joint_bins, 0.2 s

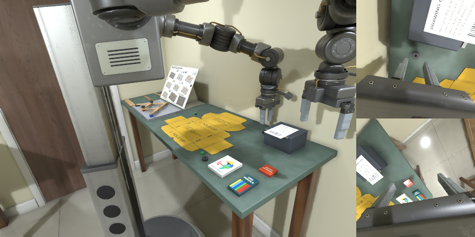R joints 91 25 -107 89 -73 1 154, 553 -212 1000, 0 0 -100, 0 -100 0, 110. L joints 75 4 -107 50 -67 0 -110, 597 120 872, 0 0 -100, -93 -37 0, 40. Torso joints 873. Base. Camera 112 -646 1261, 8 92 -38, 99 -13 -10

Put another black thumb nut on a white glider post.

128 128 128 128 128 128 128 255 124 124 125 118 132 130 124 92 128 128 128 128
